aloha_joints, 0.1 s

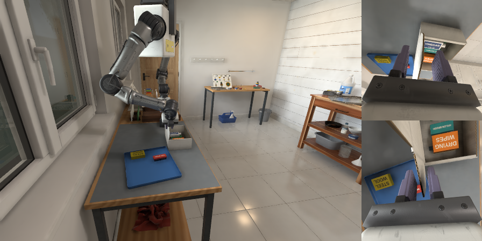R joints -33 27 -5 111 55 -82 74, 144 -246 200, -22 53 -82, 93 38 0, 24. L joints -26 28 -65 118 -13 -70 1, 24 51 199, 8 -20 -98, 93 37 0, 45. Torso joints 699. Base. Camera 404 -1204 605, -18 92 -35, 98 20 2
[-0.449, 0.488, -1.131, 2.055, -0.221, -1.226, 0.016, 0.48, -0.578, 0.466, -0.082, 1.931, 0.964, -1.428, 1.292, 0.25, 0.699, 0.000, 0.000, 0.000]

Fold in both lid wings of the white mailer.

[-0.446, 0.485, -1.130, 2.045, -0.217, -1.219, 0.016, 0.26, -0.577, 0.462, -0.086, 1.924, 0.958, -1.421, 1.288, 0.25, 0.699, 0.000, 0.000, 0.000]
